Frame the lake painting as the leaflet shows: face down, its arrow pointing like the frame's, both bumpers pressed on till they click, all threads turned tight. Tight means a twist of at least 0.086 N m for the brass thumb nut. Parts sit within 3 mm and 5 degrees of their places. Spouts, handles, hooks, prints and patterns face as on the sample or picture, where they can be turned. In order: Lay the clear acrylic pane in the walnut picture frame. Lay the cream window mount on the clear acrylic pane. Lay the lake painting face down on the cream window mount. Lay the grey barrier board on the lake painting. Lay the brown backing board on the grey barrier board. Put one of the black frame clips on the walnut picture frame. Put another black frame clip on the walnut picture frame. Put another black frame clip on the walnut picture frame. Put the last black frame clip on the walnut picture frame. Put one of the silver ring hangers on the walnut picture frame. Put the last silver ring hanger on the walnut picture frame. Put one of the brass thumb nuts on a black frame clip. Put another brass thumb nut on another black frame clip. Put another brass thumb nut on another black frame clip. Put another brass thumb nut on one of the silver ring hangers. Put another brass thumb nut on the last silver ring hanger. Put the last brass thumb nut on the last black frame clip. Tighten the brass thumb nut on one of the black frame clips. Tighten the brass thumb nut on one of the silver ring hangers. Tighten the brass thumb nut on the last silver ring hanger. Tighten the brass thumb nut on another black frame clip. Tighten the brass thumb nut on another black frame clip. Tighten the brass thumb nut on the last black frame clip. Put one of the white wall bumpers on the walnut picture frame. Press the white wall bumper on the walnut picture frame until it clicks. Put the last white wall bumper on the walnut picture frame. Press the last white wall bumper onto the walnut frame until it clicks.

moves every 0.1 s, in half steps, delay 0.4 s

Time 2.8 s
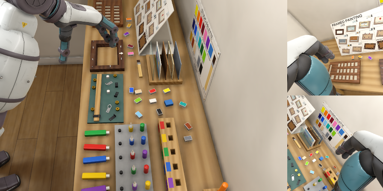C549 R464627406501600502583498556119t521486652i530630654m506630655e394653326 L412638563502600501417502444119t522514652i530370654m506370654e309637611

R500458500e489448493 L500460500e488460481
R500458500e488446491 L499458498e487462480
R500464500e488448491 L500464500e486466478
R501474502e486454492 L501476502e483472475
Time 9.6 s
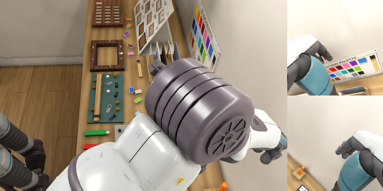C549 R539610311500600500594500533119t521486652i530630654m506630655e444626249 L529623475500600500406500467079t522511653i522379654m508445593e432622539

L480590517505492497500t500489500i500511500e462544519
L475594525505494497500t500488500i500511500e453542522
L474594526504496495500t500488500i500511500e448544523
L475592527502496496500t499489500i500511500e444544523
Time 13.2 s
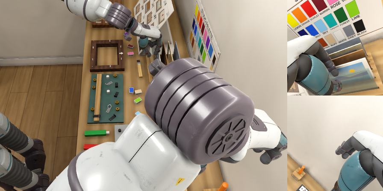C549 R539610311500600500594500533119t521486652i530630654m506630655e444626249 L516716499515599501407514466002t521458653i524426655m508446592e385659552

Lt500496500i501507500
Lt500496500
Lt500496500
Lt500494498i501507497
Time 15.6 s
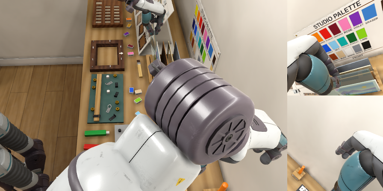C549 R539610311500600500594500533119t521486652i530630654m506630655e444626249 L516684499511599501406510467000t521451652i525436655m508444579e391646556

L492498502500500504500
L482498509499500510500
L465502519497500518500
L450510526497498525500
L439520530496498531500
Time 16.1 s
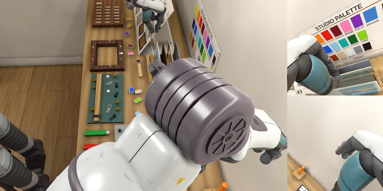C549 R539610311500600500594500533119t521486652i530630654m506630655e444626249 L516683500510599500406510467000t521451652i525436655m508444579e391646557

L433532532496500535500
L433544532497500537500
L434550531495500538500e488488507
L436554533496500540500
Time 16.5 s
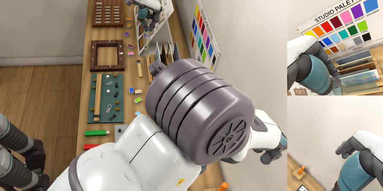C549 R539610311500600500594500533119t521486652i530630654m506630655e444626249 L507684504495600499406495466000t521451652i525436655m508444579e388642559

L439552535498500539500
L439556535497500537500
L443556537497498537500
L449552536496498535500
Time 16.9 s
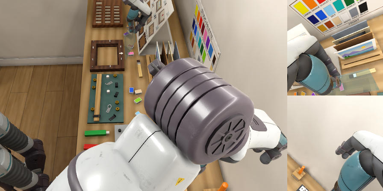C549 R539610311500600500594500533119t521486652i530630654m506630655e444626249 L491694511468595496411469467000t521451652i525436655m508444579e384640561

L457546533497500530500
L471532525498500520500
L483518515498500513500
L493508507t506470486i506530485
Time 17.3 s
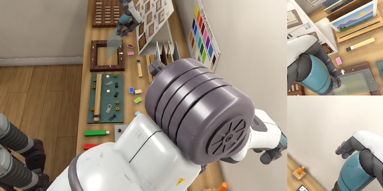C549 R539610311500600500594500533119t521486652i530630654m506630655e444626249 L477705519443582494423445467000t521451652i525435655m508444579e383642561

hold
hold
hold
L499512498503502501500
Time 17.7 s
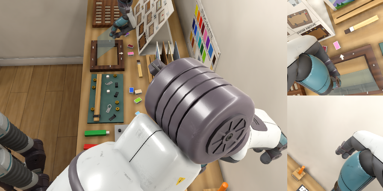C549 R539610311500600500594500533119t521486652i530630654m506630655e444626249 L471711524433574493432434468000t521451652i525435655m508444579e383643560

L499522498
L497530499506502501500
L497530499
L498532497504502500500
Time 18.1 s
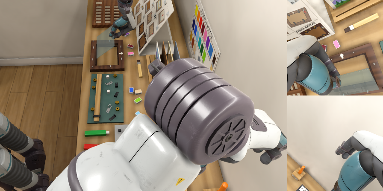C549 R539610311500600500594500533119t521486652i530630654m506630655e444626249 L471712524433574493432435468000t521451652i525435655m508444579e383643560

L497528499504502500500
L497520499
L499512498
L500506496e503496501
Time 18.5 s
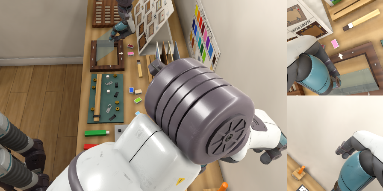C549 R539610311500600500594500533119t521486652i530630654m506630655e444626249 L470718524432573497432435467000t521451652i525435655m508444579e383646559

L500504496
L500508500497500499500
L498514504
L496516505496500500500
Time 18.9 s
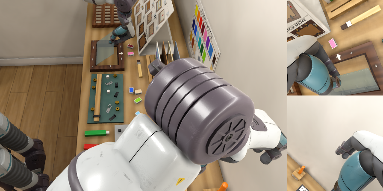C549 R539610311500600500594500533119t521486652i530630654m506630655e444626249 L470722524432573498431436466000t521451652i525435655m508444579e384647559

L498512504494500499500t505477491i504523490
L497508502t501492497i501508497
L496504500t500501500i499500500
Li499499500
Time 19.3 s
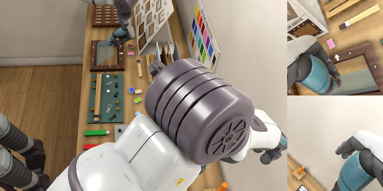C549 R539610311500600500594500533119t521486652i530630654m506630655e444626249 L470725524432573497431435467000t521451652i525435655m508444579e383647559

hold
Lt501500500i500499500
L498500501499500498500t501502499i500498499
L498500501501500497500t501507500i499492499m500501504
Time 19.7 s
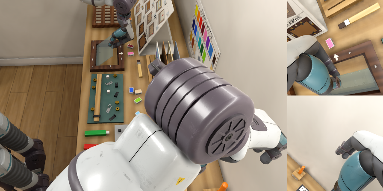C549 R539610311500600500594500533119t521486652i530630654m506630655e444626249 L469726524433574496431435468000t521453653i525434655m508444579e382648559

L500500500501500494500t500512500i498487498m500500507
L502496499502500487500t500509501i499489500m500501506
L502496499502500480500t500503501i499495501m500503506
L504504500501500478500i500500501m500502505
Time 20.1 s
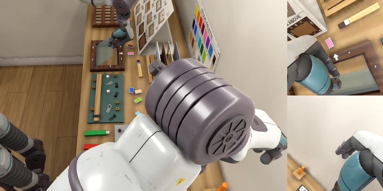C549 R539610311500600500594500533119t521486652i530630654m506630655e444626249 L469726524433574496430436468000t522455652i525431655m508445579e381647559

L507516500501500483500m500501505
L512526500501500490500
L515530502500500493500m500499503
L514528501499500491500
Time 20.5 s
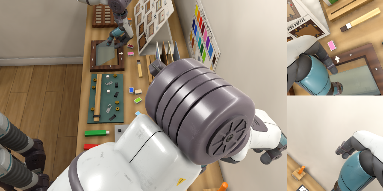C549 R539610311500600500594500533119t521486652i530630654m506630655e444626249 L470726524443582497423445468009t521463653i523420655m509447588e375646561

L512520500500500488500m500499502
L507504500503500482500
L503490501503500475500
L497474502502498468500
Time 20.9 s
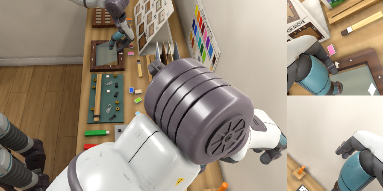C549 R539610311500600500594500533119t521486652i530630654m506630655e444626249 L473733524449586497419451468008t522462653i523421655m509447592e374649560

L494464501502498468500
L491468501502500473500
L493476500502500480500
hold
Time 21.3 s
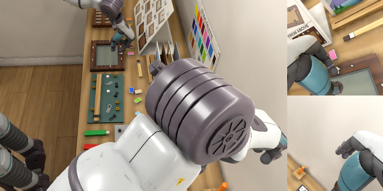C549 R539610311500600500594500533119t521486652i530630654m506630655e444626249 L475731524465594498412466467008t522463653i524422655m509446593e366647562

L500498500
hold
hold
L511494498499500498500t500498500i500501500
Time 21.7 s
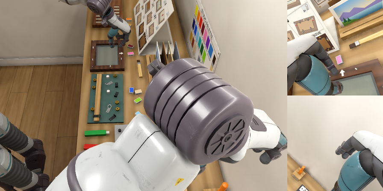C549 R539610311500600500594500533119t521486652i530630654m506630655e444626249 L474726524479598499408480467008t522463653i524422655m509446593e358644564

L524490497t500499500i499500500e519498500
L542484493501500497500t500491498i501508498m500500499
L561476488501500494500t500498500i500501500m500500501
L574468483501500490500t500498500i500501500m500500501
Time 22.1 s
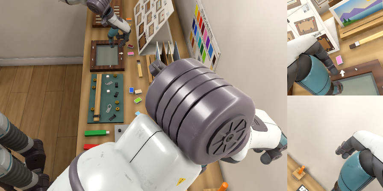C549 R539610311500600500594500533119t521486652i530630654m506630655e444626249 L475725524479598498408480467008t522462653i524422655m509446593e358644564

L580462477502500487500t501489497i502510497m500500498
L577460469502500487500t499500500i500499500m500499500
L574458464501500486500t500497499i500502499
L572460460502500485500t501491497i501508498m500500498
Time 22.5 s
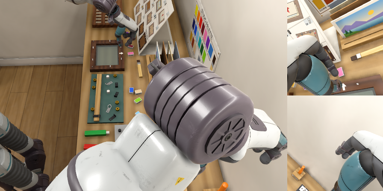C549 R539610311500600500594500533119t521486652i530630654m506630655e444626249 L487720521484599498407484467002t522458653i524425654m509446593e367646562

L573462458502500485500t500503501i499496501m500500501e556512480
L575468454502500485500t500496499i500503499m500501498e559512478
L578472455502500485500t499508502i499493502m500500502
L579484461502500485500m500500501
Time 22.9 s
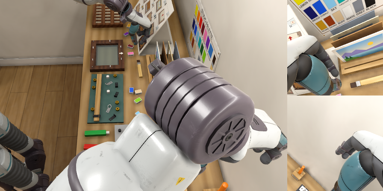C549 R539610311500600500594500533119t521486652i530630654m506630655e444626249 L504711514494600499406494466000t522453652i525429653m509445592e379650558

L582488469502500485500i499496502
L576500479501500486500t500503501
L567508487502500487500
L546510495501500490500
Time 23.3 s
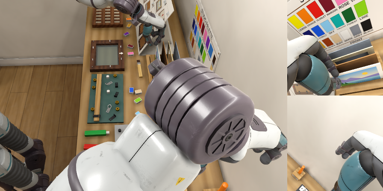C549 R539610311500600500594500533119t521486652i530630654m506630655e444626249 L522705504505600500406505467000t521455652i524427654m509446593e393654552

L528508499500500493500
L513506502
hold
hold
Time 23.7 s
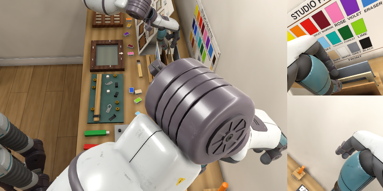C549 R539610311500600500594500533119t521486652i530630654m506630655e444626249 L536706500513599501407512467002t521458653i524425655m509446593e402658546

hold
L499508503
L499514503e498498501
L499524503e497502499
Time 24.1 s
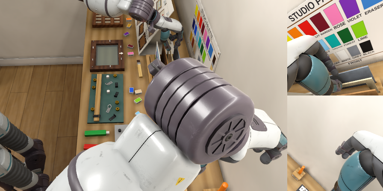C549 R539610311500600500594500533119t521486652i530630654m506630655e444626249 L538707501514599501407514466002t521458653i524425655m509446593e402659545

L502526503502500499500e498508497
L501526502
L503518501
L503514501
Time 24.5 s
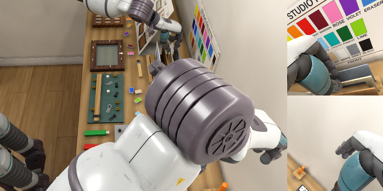C549 R539610311500600500594500533119t521486652i530630654m506630655e444626249 L538709501515599501407514467002t521458653i524425655m509446593e402659545

L503516501
L502512499
L500506500
hold
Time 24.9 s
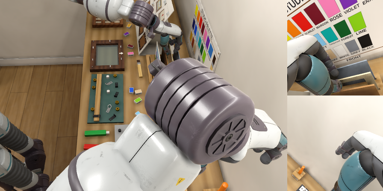C549 R539610311500600500594500533119t521486652i530630654m506630655e444626249 L539714501515599501407514467002t521458653i524425655m509446593e402661544

hold
Lt500498500i500502500
Lt500494500i501505500
Li501506500
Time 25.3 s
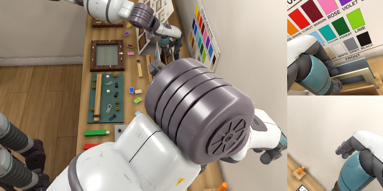C549 R539610311500600500594500533119t521486652i530630654m506630655e444626249 L539716501515599501407514467002t521458653i524425655m509446593e402662543

Lt500495500i501506500
Lt500495500i500506500
Lt500495500
Lt501489496i502512495m500500498
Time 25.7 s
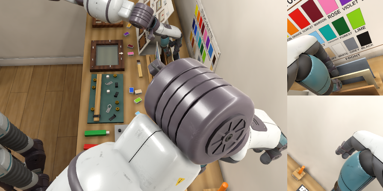C549 R539610311500600500594500533119t521486652i530630654m506630655e444626249 L539716501515599501407514467000t521454653i524429655m509446593e402662543

L500502500t503478490i505523489m500501496
Lt504469485i506531484
L502496499m500500496
L503490501499500503500m500500496
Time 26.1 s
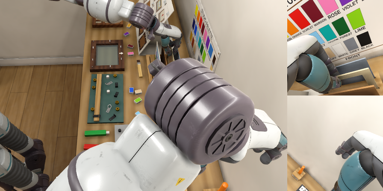C549 R539610311500600500594500533119t521486652i530630654m506630655e444626249 L539716501515599501407514467000t521451654i525433656m509446593e402661543

L503482501499500506500m500500496
L502474499499500506500m500500496
L502462499
L501448502499500503500t505471487m500500496e511472510
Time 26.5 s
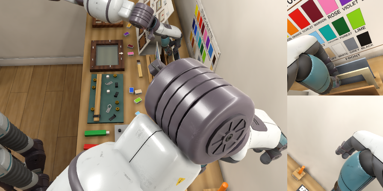C549 R539610311500600500594500533119t521486652i530630654m506630655e444626249 L539715501514599501407514467000t521450652i525434655m509446588e402661543

L500430500e511464514
L499416498m500500496
L499412498
L500414500
